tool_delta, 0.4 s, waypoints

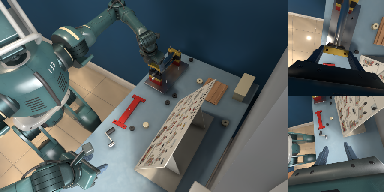R -197 672 251, 28 82 50, 83 5 -55, 50. L 1 800 794, 13 97 21, 78 3 -62, 75. Base. Camera 950, -5 80 60, 100 7 0

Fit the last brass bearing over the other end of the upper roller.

R500500500 L496502505500500500490
